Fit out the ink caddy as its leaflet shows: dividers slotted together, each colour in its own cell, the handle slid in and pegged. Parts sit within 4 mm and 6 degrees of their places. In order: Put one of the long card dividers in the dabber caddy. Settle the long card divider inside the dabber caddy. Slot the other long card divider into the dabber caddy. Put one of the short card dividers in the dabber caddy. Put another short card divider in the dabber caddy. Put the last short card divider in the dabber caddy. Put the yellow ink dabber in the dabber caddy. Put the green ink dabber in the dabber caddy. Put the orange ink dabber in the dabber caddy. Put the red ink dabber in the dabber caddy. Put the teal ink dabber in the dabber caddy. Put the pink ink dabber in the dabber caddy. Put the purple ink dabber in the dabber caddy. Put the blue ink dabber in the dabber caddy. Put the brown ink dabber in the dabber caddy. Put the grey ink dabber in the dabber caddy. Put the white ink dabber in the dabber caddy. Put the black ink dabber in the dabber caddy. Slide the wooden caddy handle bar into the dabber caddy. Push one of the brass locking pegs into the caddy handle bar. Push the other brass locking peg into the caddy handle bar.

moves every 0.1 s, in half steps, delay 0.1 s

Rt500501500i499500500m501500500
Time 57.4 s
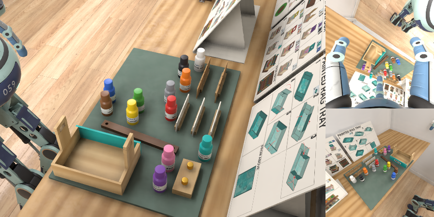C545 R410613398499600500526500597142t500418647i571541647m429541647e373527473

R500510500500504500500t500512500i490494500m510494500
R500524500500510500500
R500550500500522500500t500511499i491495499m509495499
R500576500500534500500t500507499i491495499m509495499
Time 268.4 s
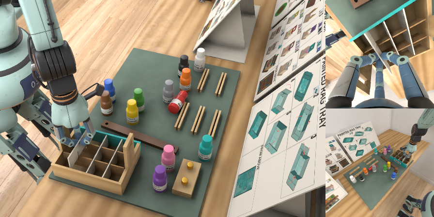C545 R449682401506600499523497403002t500491646i509505646m493503645e422547442

R500510497
R500512500
R500512500
R500510500
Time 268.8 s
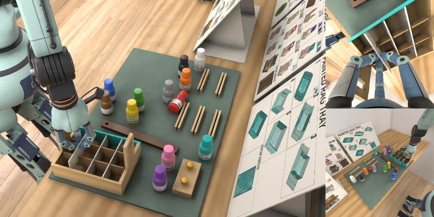C545 R449685401506600500523499403002t500491646i509505646m493503645e423548440

R499508499
R500508500
R500508500
R500510500
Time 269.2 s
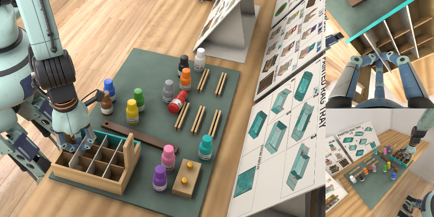C545 R449686400506600500523498403002t500491646i509505646m493503645e423549439

R500510500
R500508500
R500504500
R500502500
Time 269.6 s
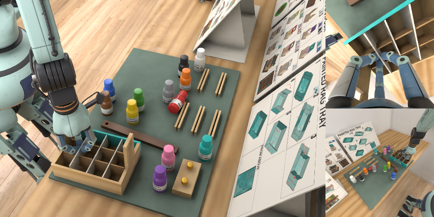C545 R449688400506600500523499403002t500491646i509505646m493503645e424550439

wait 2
Rt500502499i495497497m504500498
Rt500501499i498499499m502500499
Rt500499500i501500500m499500500
Rt500497500i502501500m497501500
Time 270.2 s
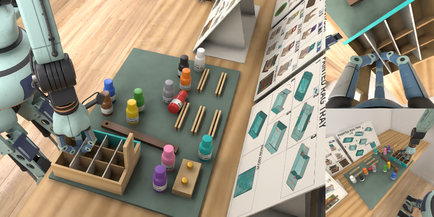C545 R449688400506600500523498403004t500490646i510506646m492503645e424550438

Ri502501500
hold
R500498500t500499500m499502500
R500484500t500498500m498502501
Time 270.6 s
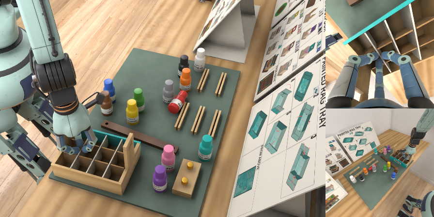C545 R449688400506600500523498403008t500488646i512507646m490504645e424550438

R503468503t500494501i504503500m494505501
R519452520501496501500t500486501i511507500m487508501
R540446542500490503500
R557458564500488503500m492505501
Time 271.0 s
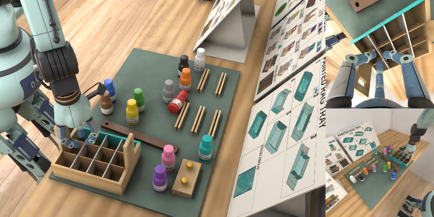C545 R454678405505600500526498404030t500476647i519511646m480511646e422545446

R567478577501490504500
R572490580501492504500
R572496580500492503500
R571500579500490503500
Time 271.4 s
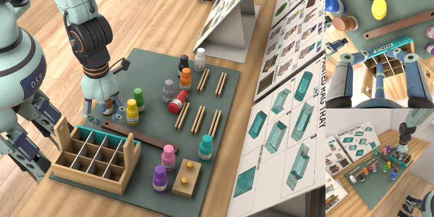C545 R468675422502600499533499406037t500473647i523513646m477513647e427544456

R568500576501490501500
R553500560501494501500
R536500538501496501500
R518500519
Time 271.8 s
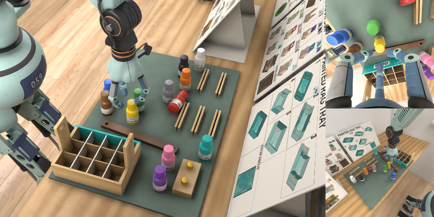C545 R480675435500600499538499408037t500473647i523513646m477513647e432545461

R505500506
hold
hold
hold
R501514501
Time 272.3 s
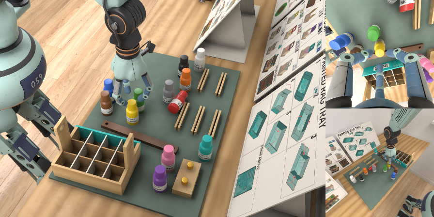C545 R481675435500600500538500408037t500473647i523513646m477513647e432545461

R503528503t500503500i497498500m503499500
R503530503t500504499i496498499m505497498
R503524500t500504500i497498500m504498500
R500514500t500505500i497498500m504497500
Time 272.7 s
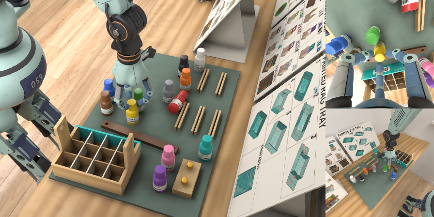C545 R481681436500600500538500408030t500477646i520512646m481511646e436548460

hold
R500502500t500504500i497498500m503498500
Rt500501500i500499500m501499500
Rt500504498i496497498m506497497
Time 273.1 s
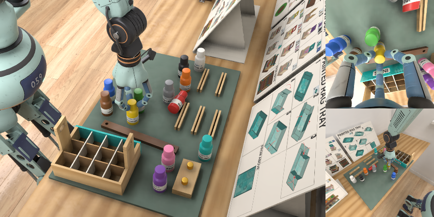C545 R481682436500600500538500408024t500480647i518510646m483510647e436549459

Rt500505497i494497497m507496496
R500498500m507496496
R500484500t500506498i493496497m508495496
R496466496t500507497i491495496m509494495
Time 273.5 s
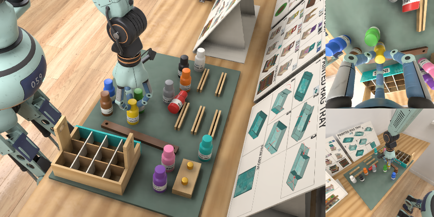C545 R481681436500600500538500408022t500481646i517509645m484510646e436548460

R485446478
R473434457
R461448435
R452468416t500508496i490495495m511493494
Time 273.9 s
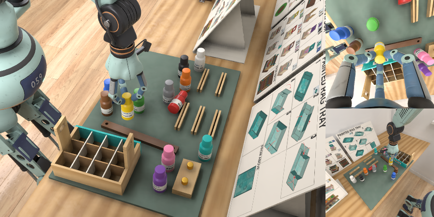C545 R476669427500600500538500408021t500482646i517509645m484509645e427542460

R445486409t500509496i488494494m512492494
R445496409t500508497i490495495m511493495
R445500409t500509496i488494494m512492494
R445500409t500510495i487493493m514491492
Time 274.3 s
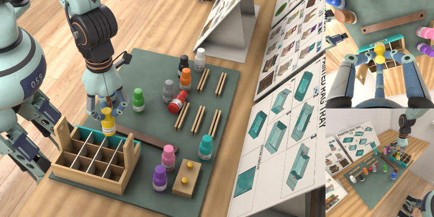C545 R464667407500600501538500408021t500482646i516509645m484509646e422542452

R448502412
R449502416
R460500436
R476500460
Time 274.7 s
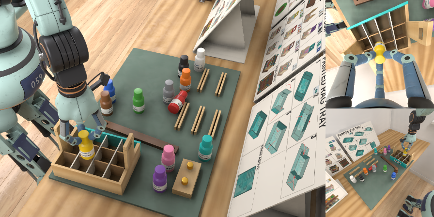C545 R453667390500600501538501408020t500482645i516509645m484509645e420545443

R489500480t500508497i489494495m511492494
Rt500506498i492496497m509494496
hold
Rt500507497
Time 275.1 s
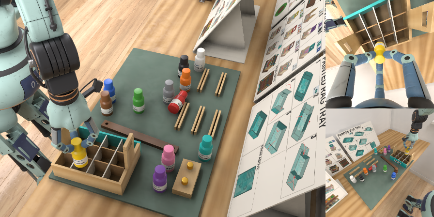C545 R452667388500600500538500408021t500481646i516509645m484509646e419545442

Ri492496496
hold
hold
R500508503
R498522504
